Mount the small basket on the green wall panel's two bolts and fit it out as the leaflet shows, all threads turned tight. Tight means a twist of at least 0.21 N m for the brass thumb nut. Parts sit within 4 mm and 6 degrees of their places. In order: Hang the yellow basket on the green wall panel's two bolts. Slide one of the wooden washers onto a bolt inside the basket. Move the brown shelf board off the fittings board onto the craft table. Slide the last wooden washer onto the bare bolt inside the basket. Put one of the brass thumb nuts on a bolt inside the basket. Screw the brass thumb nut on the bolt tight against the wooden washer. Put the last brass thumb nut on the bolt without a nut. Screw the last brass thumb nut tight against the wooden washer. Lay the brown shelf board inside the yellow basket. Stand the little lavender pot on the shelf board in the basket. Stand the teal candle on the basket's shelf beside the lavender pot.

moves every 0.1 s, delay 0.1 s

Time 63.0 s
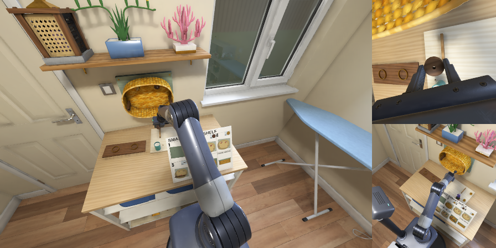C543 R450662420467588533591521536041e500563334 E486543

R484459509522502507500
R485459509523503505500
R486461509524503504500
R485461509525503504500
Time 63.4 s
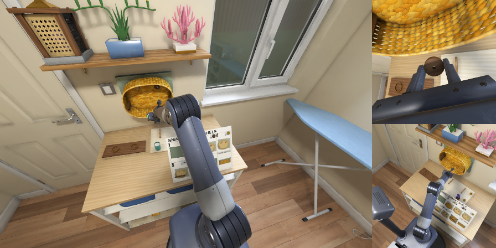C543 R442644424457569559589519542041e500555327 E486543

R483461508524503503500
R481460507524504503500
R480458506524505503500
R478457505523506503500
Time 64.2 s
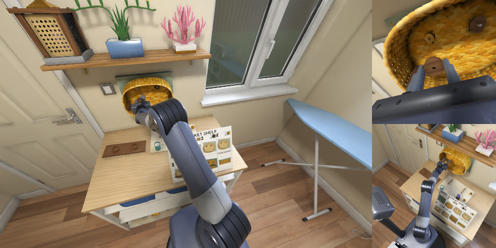C543 R425608431467508594594499533041e488556321 E486543

R496488501504506502500
hold
R501498499
hold
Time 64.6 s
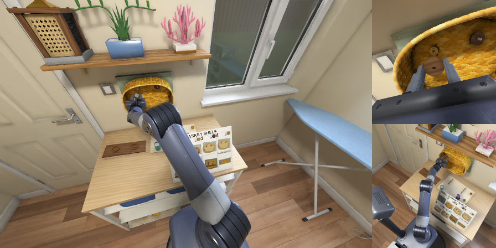C543 R422602432476500597597499524041e485559320 E486543

hold
hold
hold
hold
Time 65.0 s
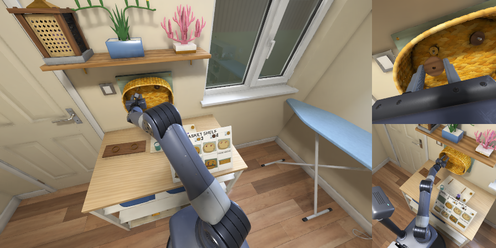C543 R422602432476500597597499524041e485559320 E486543

hold
hold
R503498499
hold
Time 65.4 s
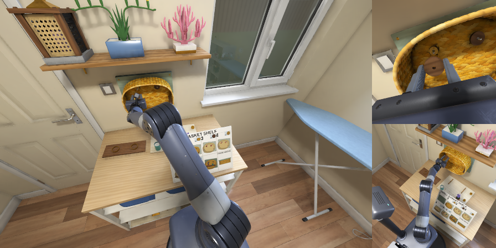C543 R422602432476500597597499524041e485559320 E486543

hold
hold
hold
hold
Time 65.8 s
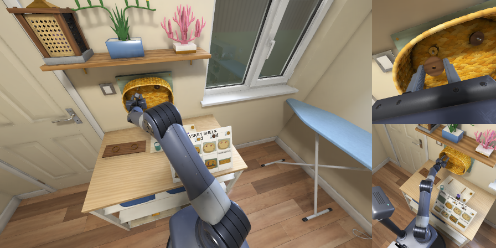C543 R422602432476500597597499524041e485558320 E486543

hold
hold
hold
hold
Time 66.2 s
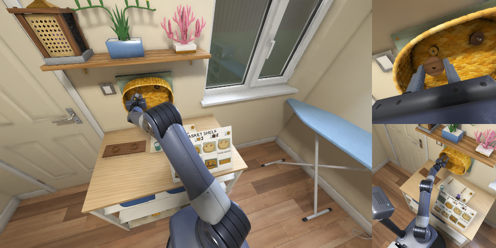C543 R422602432476500597597499524041e485558320 E486543

hold
hold
R499498508
R496498518
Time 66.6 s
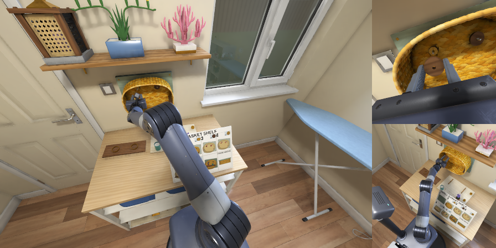C543 R422602432476500597597499525041e485558320 E486543

R494498527
R492497531501500500500
R494497528
R497498519
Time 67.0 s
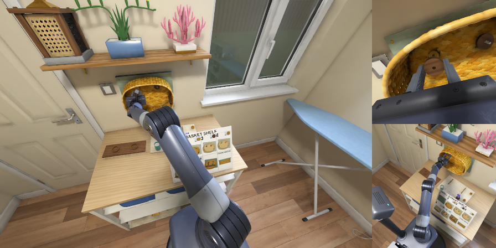C543 R419601443476500597597499524041e483567326 E486543

R499497510
R499499505
R500499504
R501499504
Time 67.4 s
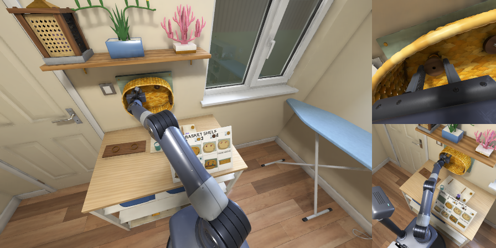C543 R417601449476500597597499524041e482573330 E486543

R501499503
R500498503
hold
hold
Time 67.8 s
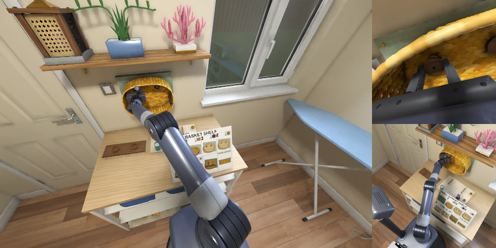C543 R417601451476500597597499524041e481575331 E486543

hold
hold
hold
R500499504
